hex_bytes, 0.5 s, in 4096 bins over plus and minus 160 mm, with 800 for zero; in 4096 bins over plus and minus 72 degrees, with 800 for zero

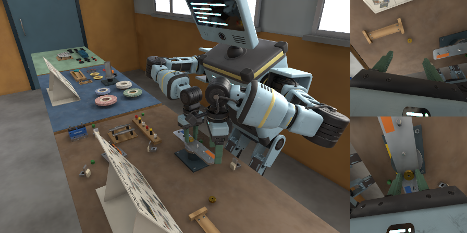R 51 603 928, -1 100 0, -86 -1 -52, 35. L 114 472 644, 0 100 -1, -4 1 100, 80. Base. Camera 701, -2 47 88, 100 3 0

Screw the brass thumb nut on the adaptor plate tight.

7FF8008007FD8081D6AF5800800800800800800464800800800
